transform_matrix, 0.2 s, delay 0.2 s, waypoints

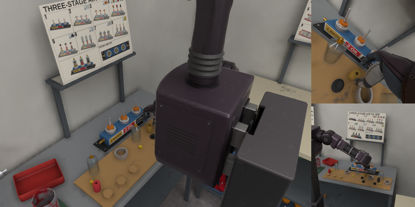R 418 -378 78, 0 0 -100, 99 -12 0, 39, tips 12 13 104, 20 65 105, 5 65 105, -8 34 56, -18 33 50. Base. Camera -91 410 852, 42 -70 -58, -85 -53 2
matrix: 0.116 0.993 -0.004 0.418 0.993 -0.116 0.002 -0.378 0.002 -0.005 -1.000 0.078; gripper: 0.039; thumb: 0.012 0.013 0.104; index: 0.020 0.065 0.105; middle: 0.005 0.065 0.105; ring: -0.008 0.034 0.056; little: -0.018 0.033 0.050
base: 0.000 0.000 0.000

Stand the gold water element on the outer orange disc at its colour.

matrix: 0.116 0.993 -0.005 0.418 0.993 -0.116 0.002 -0.378 0.002 -0.005 -1.000 0.056; thumb: 0.012 0.016 0.104; index: 0.020 0.063 0.105; middle: 0.005 0.063 0.105
base: 0.001 0.001 0.000
